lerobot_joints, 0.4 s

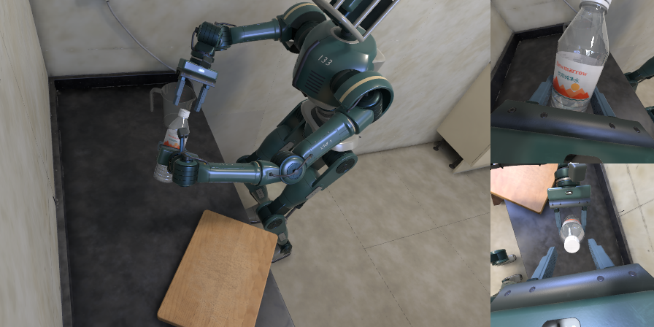R joints 75 10 -54 86 61 -87 154, 552 55 290, 37 44 -82, 92 -9 37, 60. L joints 60 17 -28 44 -87 92 -102, 604 110 166, -6 -87 -49, -92 24 -30, 64. Torso joints 382. Camera 817 872 999, -37 -58 -73, -92 35 19
{"right_j1.pos": 75.4, "right_j2.pos": 10.1, "right_j3.pos": -54.0, "right_j4.pos": 86.3, "right_j5.pos": 61.3, "right_j6.pos": -86.9, "right_j7.pos": 153.9, "right_grip.pos": 55, "left_j1.pos": 60.1, "left_j2.pos": 17.1, "left_j3.pos": -28.1, "left_j4.pos": 44.1, "left_j5.pos": -86.5, "left_j6.pos": 92.4, "left_j7.pos": -102.4, "left_grip.pos": 58, "t1.pos": 381.9}

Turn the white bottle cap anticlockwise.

{"right_j1.pos": 74.0, "right_j2.pos": 8.8, "right_j3.pos": -55.2, "right_j4.pos": 84.1, "right_j5.pos": 59.4, "right_j6.pos": -84.4, "right_j7.pos": 152.8, "right_grip.pos": 6, "left_j1.pos": 60.0, "left_j2.pos": 17.2, "left_j3.pos": -28.1, "left_j4.pos": 44.4, "left_j5.pos": -86.5, "left_j6.pos": 92.4, "left_j7.pos": -102.3, "left_grip.pos": 49, "t1.pos": 382.0}
